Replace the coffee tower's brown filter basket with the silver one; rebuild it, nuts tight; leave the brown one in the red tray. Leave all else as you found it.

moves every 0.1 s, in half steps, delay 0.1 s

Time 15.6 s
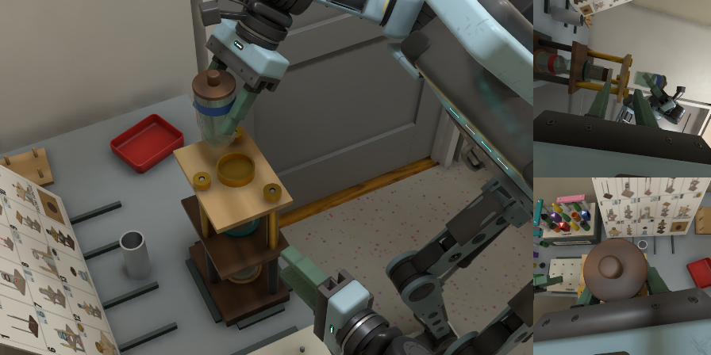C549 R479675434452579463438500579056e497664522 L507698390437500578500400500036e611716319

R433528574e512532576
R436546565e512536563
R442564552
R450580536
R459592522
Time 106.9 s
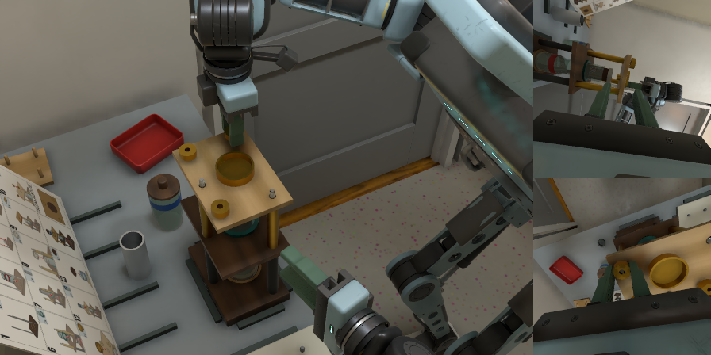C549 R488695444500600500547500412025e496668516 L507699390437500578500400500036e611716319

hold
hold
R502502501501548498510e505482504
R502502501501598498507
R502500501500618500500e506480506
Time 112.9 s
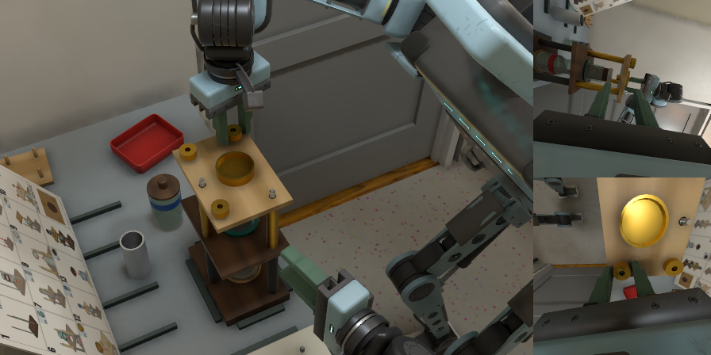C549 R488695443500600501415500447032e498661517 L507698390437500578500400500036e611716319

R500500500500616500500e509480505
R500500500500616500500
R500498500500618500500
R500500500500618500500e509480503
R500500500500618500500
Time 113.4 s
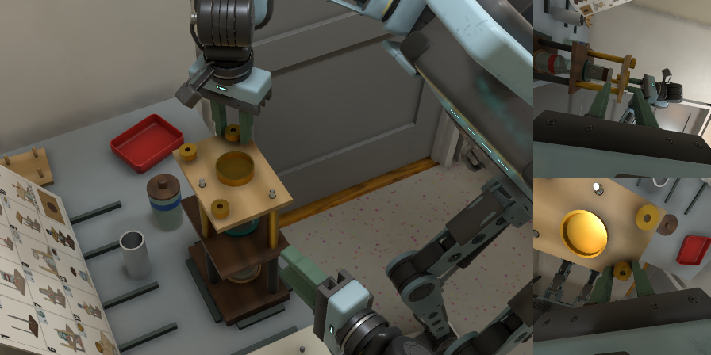C549 R488695444500600501422500563032e501654519 L507699390437500578500400500036e611716319

R500500500500618500500e510478501
R500500500500616500500
R500500500499616502500
R500500500500618500500e513476500
R500498500500618500500
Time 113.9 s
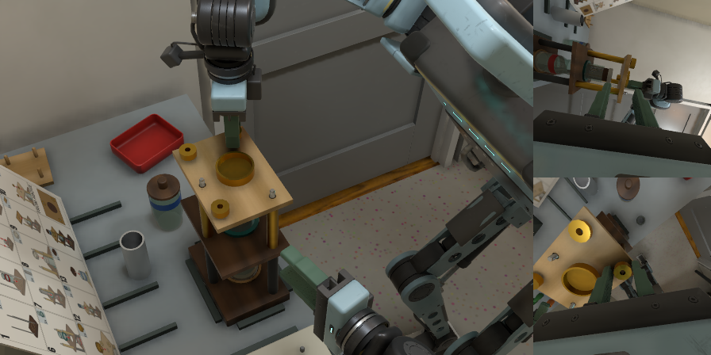C549 R488695444500600501523499597032e503649519 L507699390437500578500400500036e611716319

R501498498500616500487
R501500498498582499500e510484501
R500500500499534502500
hold
R498500499500498500492
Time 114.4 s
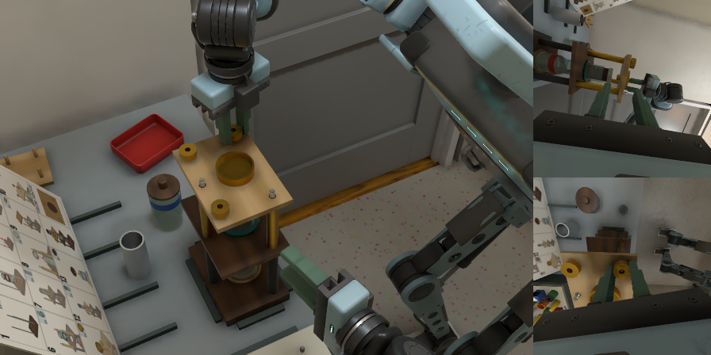C549 R488695444500600501573499568024e506645519 L507699390437500578500400500036e611716319

R498500499500464500500e485526501
R498500499500416500500
R497500501500390500500
R498500499500382500500e489524502
R498502499500380500500
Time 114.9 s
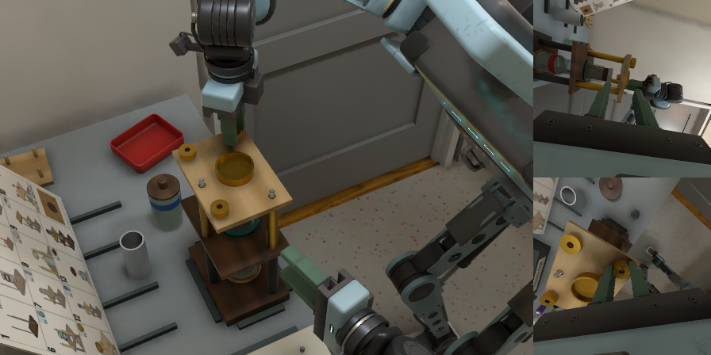C549 R488695444500600501519499598024e502651519 L507698390437500578500400500036e611716319

R498502499500382500500e490520499
R498502499500386500500
R499500497500392500500e496508499
R499500497500392500500
R499500496500386500500e495512496
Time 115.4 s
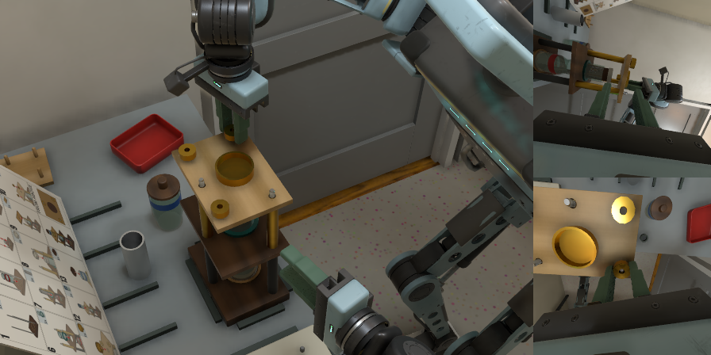C549 R488695444500600500423500564024e500655519 L507699390437500578500400501036e611716319

R501502496500382500500
R501502496500380500500e493516496
R501502496501380498500
R501502496500380500500
R503502497500380500500e494516494
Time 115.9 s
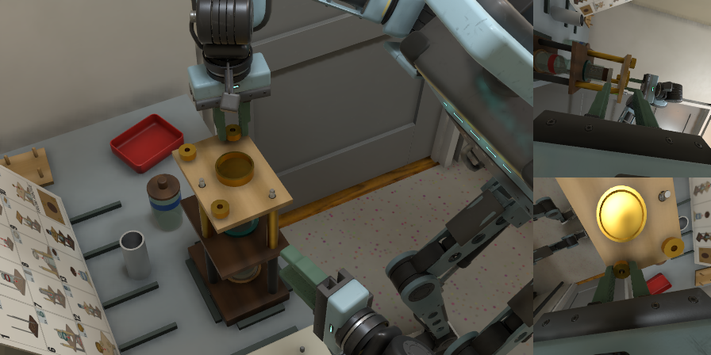C549 R487695444500600500408500460024e498660518 L507698390437500578500400501036e611716319

R503502497500380500500
R503502497500380500500e495514496
R503502497500380500500
R503502497500380500500
R503502497500380500500e496514494
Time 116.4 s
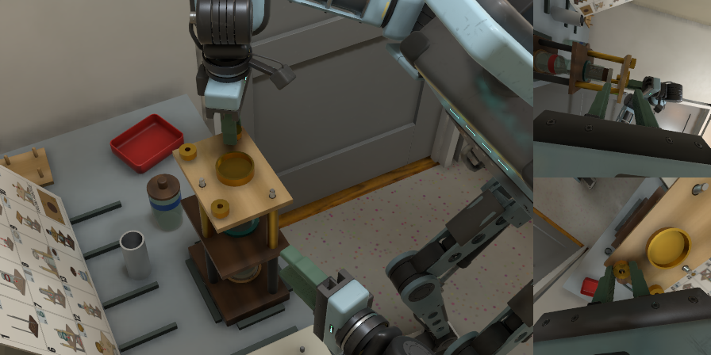C549 R487695444500600500508500400024e496665516 L507699390437500578500400500036e611716319

R504502499500402500500
R504502499500450500500
hold
R503502499500496500500
hold
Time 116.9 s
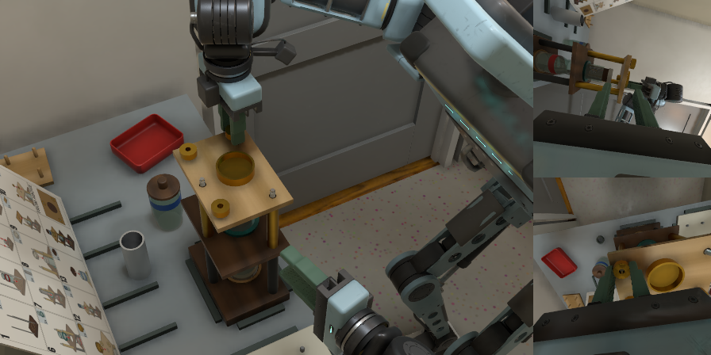C549 R488695444500600500549500413024e496666516 L507699390437500578500400500036e611716319

hold
R500500500500500500500
hold
hold
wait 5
R502500501500546500510e506484508
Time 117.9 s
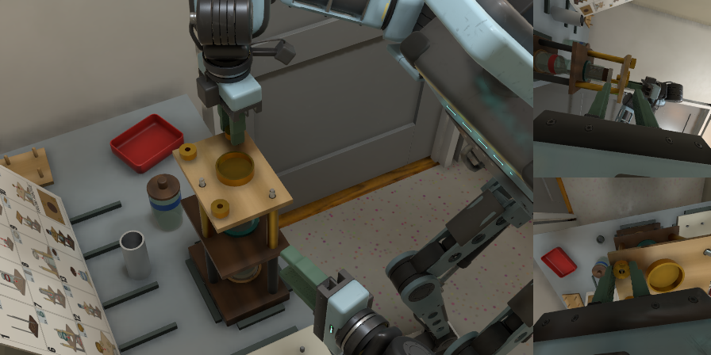C549 R487695444500600500550500413024e496666516 L507699390437500578500400500036e611716319

R502500501500594500508
R502500501500612500500
R500502500500616500500e506482506
R500502500500618500500
R500498500500618500500
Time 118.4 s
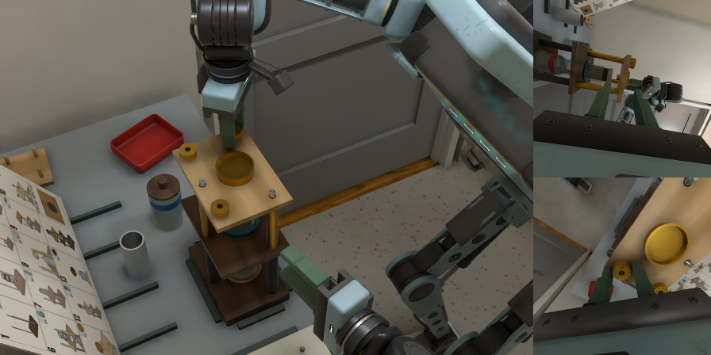C549 R488695444500600500452500412032e498661517 L507698390437500578500400500036e611716319

R500500500500618500500e507482504
R500500500500618500500
R500500500500618500500
R500500500500618500500e509478503
R501500498500618500500
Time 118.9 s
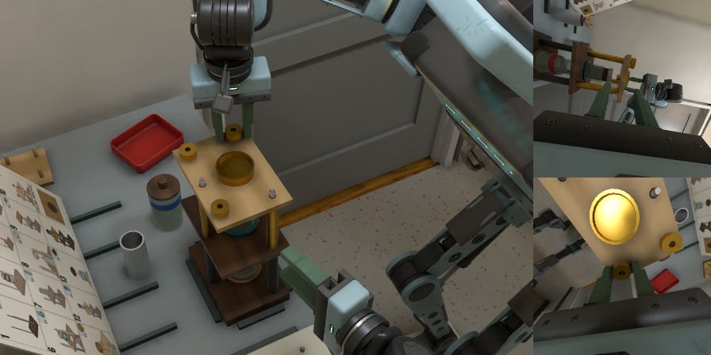C549 R488695444500600501400500505032e500657518 L507699390437500578500400500036e611716319

R500498500500616500500
R500500500500616500500e509480503
R500500500500618500500
R500498500500618500500
R500500500500618500500e512478502
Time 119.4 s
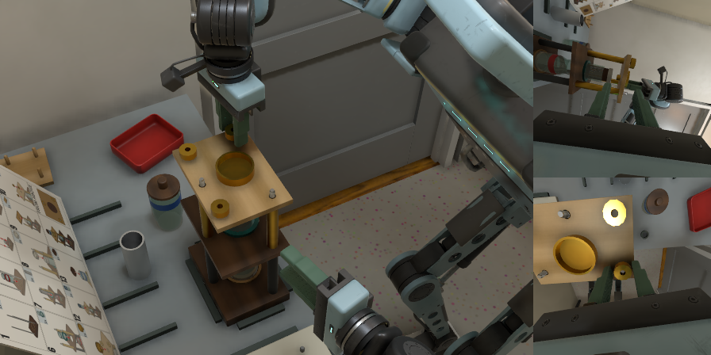C549 R488695444500600501461499592032e502652519 L507698390437500578500400500036e611716319

R500500500500618500500
R502500501500616500500e512478502
R500500500500616500500
R501500498500612500487e515476501
R500500500500574500500
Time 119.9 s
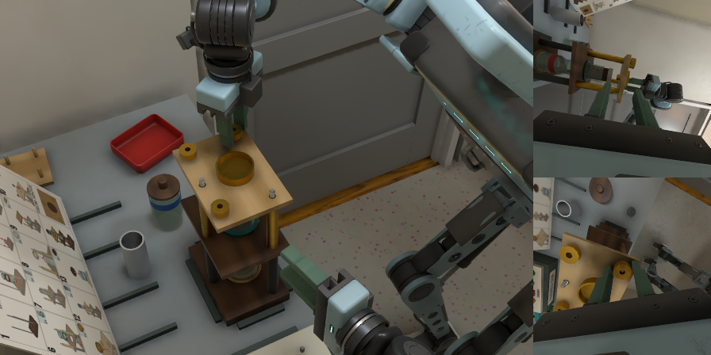C549 R488695444501600501565499576029e505645519 L507699390437500578500400500036e611716319

R500498500
hold
R498498499499494502500
R498498499499454502500
R498498499500408500490
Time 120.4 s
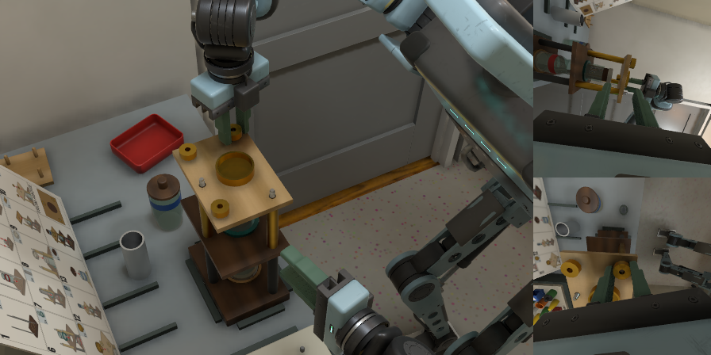C549 R488695444500600501563499578026e505646519 L507698390437500578500400500036e611716319

R498498499500388500500
R500498500500382500500
R501500498498382499500e489522501
R499498497500382500500
R499498497500380500500
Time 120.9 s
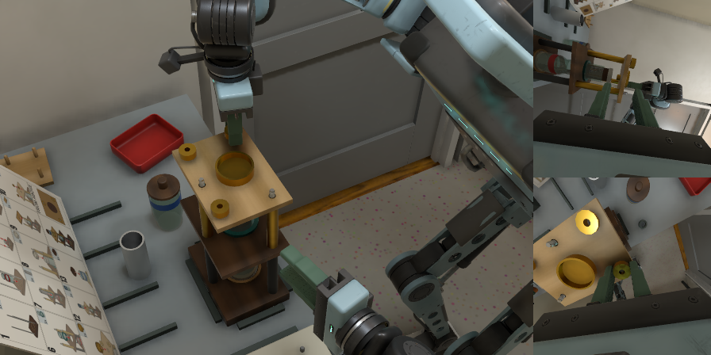C549 R488695444500600501460499592026e502653519 L507698390437500578500400500036e611716319

R499500497500380500500e491518497
R501500498500382500500
R501500496500382500500
R501500496500380500500e493516496
R501500496500380500500
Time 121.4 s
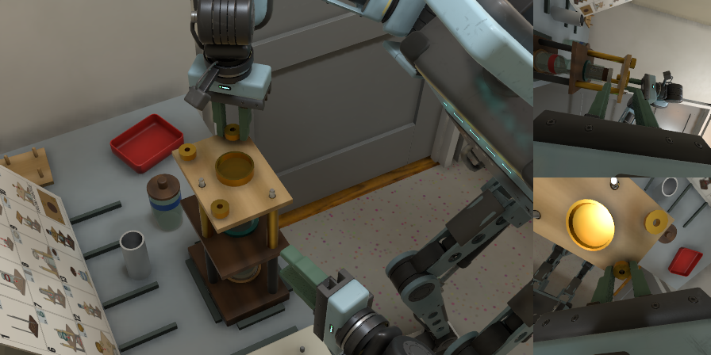C549 R488695444500600501400500504026e499658518 L507699390437500578500400501036e611716319

R501500496500380500500e493516496
R501500496501380498500
R503500497501380498500e494516494
R503500497500380500500
R503500499500380500500e494514492
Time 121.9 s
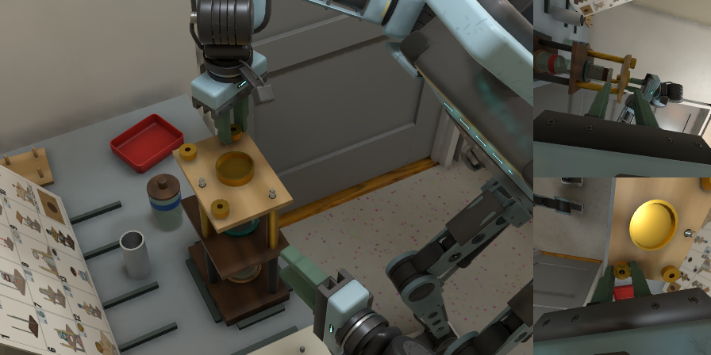C549 R488695444500600500454500411026e497663517 L507699390437500578500400500036e611716319

R503500499501382498500
R503500499501382498500e496514494
R503500499500386500500
R503500499500426500500
R503500499501472498500
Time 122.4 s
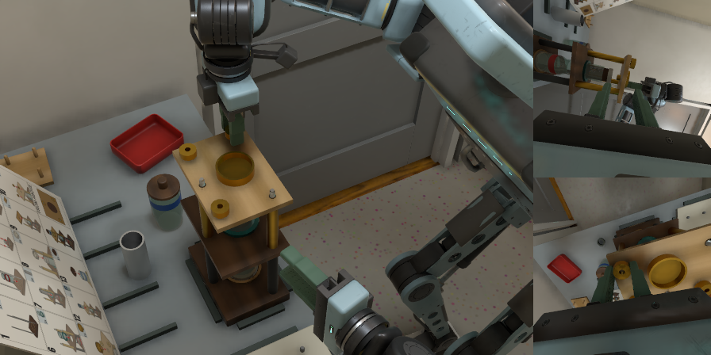C549 R488695444500600500548500412026e496666516 L507699390437500578500400500036e611716319

hold
hold
R502500501500550500510e506478506
R502500501500600500506
R502500501500616500500e507480504
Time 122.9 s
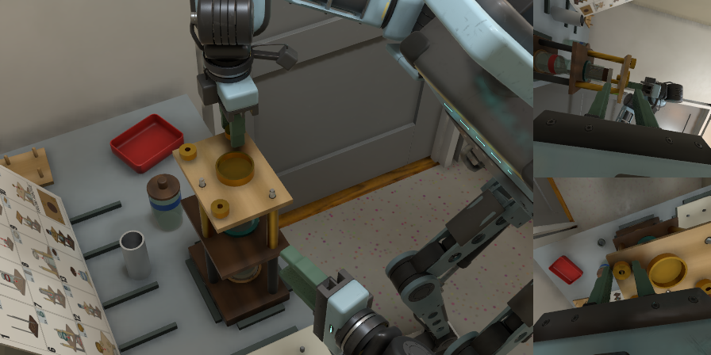C549 R488695444500600500526500404036e496665516 L507698390437500578500400500036e611716319

R500500500501618498500
R500498500500618500500e507482504
R500500500500618500500
R500500500500618500500e507482504
R500500500500618500500
